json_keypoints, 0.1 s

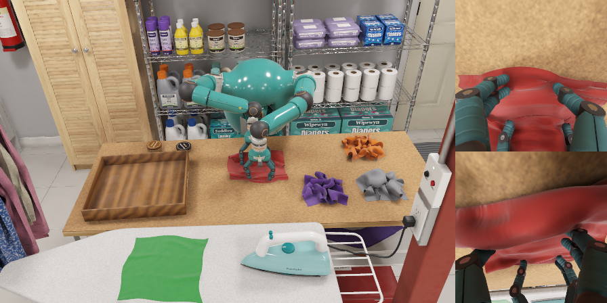R 537 -24 19, 33 1 -94, 4 100 2, 101, tips 0 -60 146, 12 58 147, -12 58 147. L 635 -7 17, -1 0 -100, -3 -100 0, 70, tips 0 44 146, 12 -43 146, -12 -43 147. Base. Camera 1967 -32 1102, -81 -6 -58, -4 100 -5
{"right": {"points": [497.8, -25.2, 132.7, 534.7, -84.3, 17.9, 539.7, 36.3, 20.8], "thumb": [0.0, -59.7, 146.0], "index": [11.5, 58.1, 146.7], "middle": [-11.5, 58.3, 146.6]}, "left": {"points": [637.0, -7.4, 137.3, 634.0, -51.7, 17.2, 636.8, 38.1, 17.5], "thumb": [0.0, 44.1, 146.1], "index": [11.5, -43.0, 146.5], "middle": [-11.5, -42.7, 146.7]}, "base": [0.0, 0.0, 0.000]}

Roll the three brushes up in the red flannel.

{"right": {"points": [497.3, -25.2, 133.0, 533.7, -83.7, 17.9, 538.7, 36.0, 21.0], "thumb": [0.0, -59.0, 146.1], "index": [11.5, 57.9, 146.8], "middle": [-11.5, 58.4, 146.7]}, "left": {"points": [637.1, -7.6, 136.1, 633.9, -52.3, 15.9, 636.8, 38.8, 16.5], "thumb": [0.0, 44.9, 146.3], "index": [11.5, -43.8, 146.6], "middle": [-11.5, -42.6, 146.7]}, "base": [0.0, -0.1, 0.000]}
